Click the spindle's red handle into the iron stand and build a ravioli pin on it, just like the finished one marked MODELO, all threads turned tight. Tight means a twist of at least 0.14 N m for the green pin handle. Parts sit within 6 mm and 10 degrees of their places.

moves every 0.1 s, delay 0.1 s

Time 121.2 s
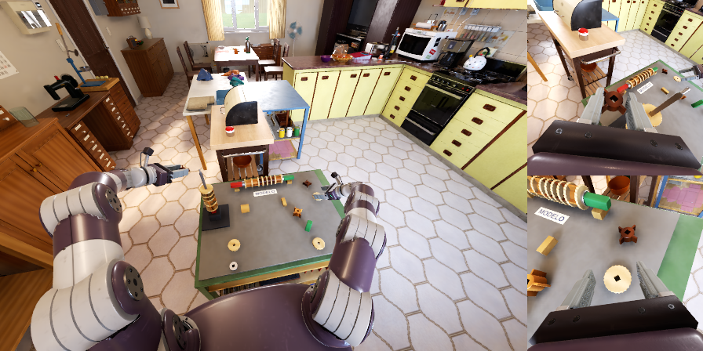C546 R579700410448570549569500572074e581623330 L417628383550548572582500443040e422567287

L531472460499506500500
L530477464499505500500
L526480470500505499500
L518486479500504499500
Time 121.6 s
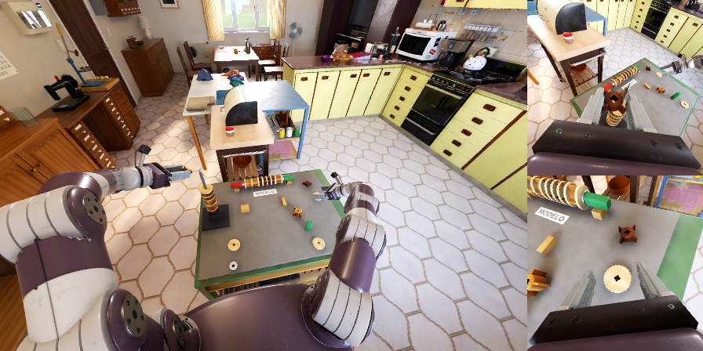C546 R579700410448569549569500572074e580623331 L429617368554548569578500438040e430556275

L511491486
L506495492
L502498496500501500500
hold
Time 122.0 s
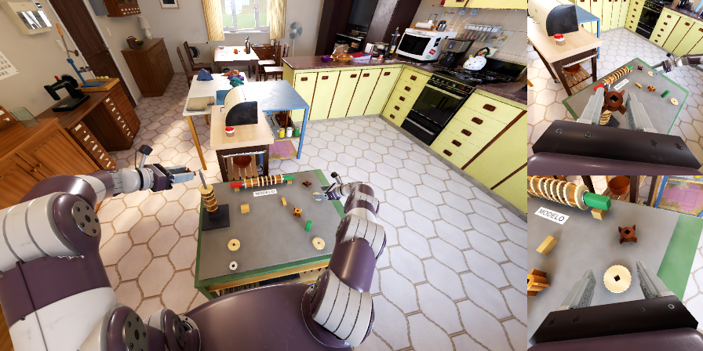C546 R579700410448570549569500572074e580623330 L434614363556548567577499436040e432554272

hold
hold
L499499499
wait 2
R498503499 L501499502
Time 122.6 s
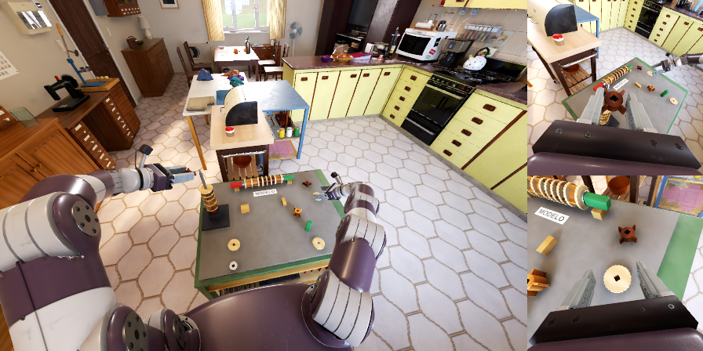C546 R579700410448570549569500572074e580623330 L434614363557548567576499435040e432555272

R497507500 L503499506
R497511501 L506499513
R497512501 L508500518
R498510500500501499500 L509500520
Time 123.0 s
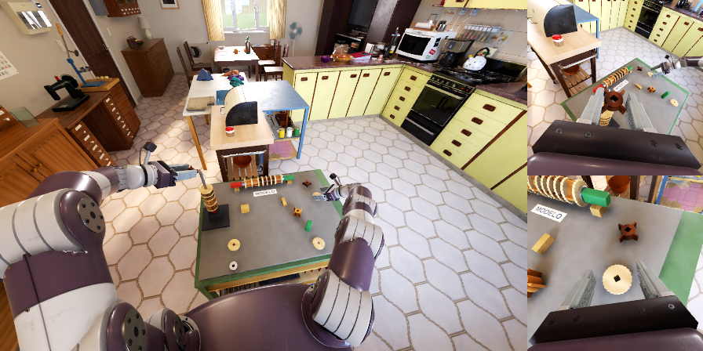C546 R578705410448570549569500573074e580627331 L436614369557548566576499435040e432556275

R499505500500501499477 L508500518500500499500
L506502513
L503504508
L501506503
